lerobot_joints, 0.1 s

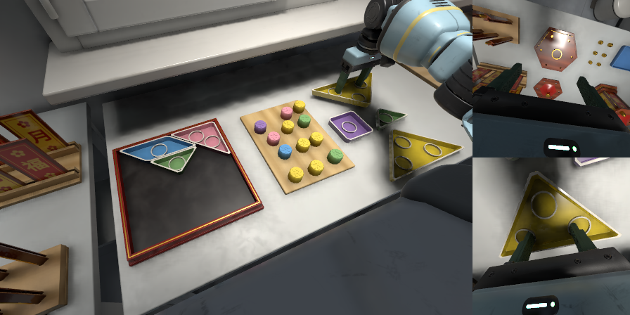R joints 110 50 -72 37 79 -88 -13, 604 -586 29, -1 0 -100, 0 100 0, 71. L joints 35 113 12 89 114 -102 4, 406 560 308, 0 0 -100, 0 100 0, 110. Torso joints 306. Base. Head -23 55. Camera 212 -29 456, 53 -22 -82, -39 -92 0
{"right_j1.pos": 110.4, "right_j2.pos": 49.5, "right_j3.pos": -72.2, "right_j4.pos": 37.2, "right_j5.pos": 78.8, "right_j6.pos": -88.4, "right_j7.pos": -13.4, "right_grip.pos": 65, "left_j1.pos": 35.0, "left_j2.pos": 113.3, "left_j3.pos": 11.7, "left_j4.pos": 89.5, "left_j5.pos": 113.8, "left_j6.pos": -102.3, "left_j7.pos": 4.2, "left_grip.pos": 100, "t1.pos": 306.3, "forward.pos": 0.0, "left.pos": 0.0, "turn_left.pos": 0.0, "pan.pos": -23.0, "tilt.pos": 54.9}

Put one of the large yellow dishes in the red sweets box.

{"right_j1.pos": 112.5, "right_j2.pos": 50.2, "right_j3.pos": -74.8, "right_j4.pos": 38.0, "right_j5.pos": 80.7, "right_j6.pos": -89.1, "right_j7.pos": -13.1, "right_grip.pos": 59, "left_j1.pos": 34.8, "left_j2.pos": 113.3, "left_j3.pos": 11.7, "left_j4.pos": 89.5, "left_j5.pos": 113.8, "left_j6.pos": -102.3, "left_j7.pos": 4.2, "left_grip.pos": 100, "t1.pos": 306.8, "forward.pos": 0.0, "left.pos": -0.1, "turn_left.pos": 0.0, "pan.pos": -22.9, "tilt.pos": 54.9}
